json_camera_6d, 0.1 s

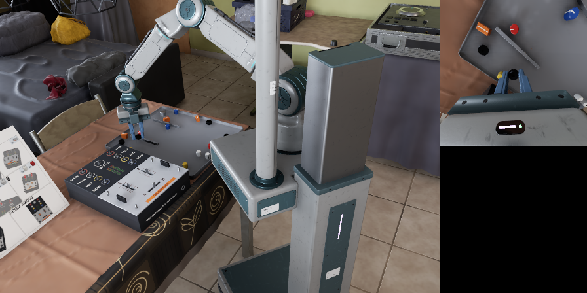R -308 -42 1488, 5 83 56, 97 -18 18, 22. Base. Camera 842, -6 -83 -56
{"arm": {"position": [-0.308, -0.042, 1.488], "rotation": [-0.246, -0.534, 0.809, 0.968, -0.179, 0.177], "gripper": 0.022}, "base": [0.000, 0.000, 0.000]}

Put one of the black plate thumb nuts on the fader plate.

{"arm": {"position": [-0.290, -0.040, 1.435], "rotation": [-0.538, -0.442, 0.718, 0.841, -0.340, 0.421], "gripper": 0.001}, "base": [0.000, 0.000, 0.000]}
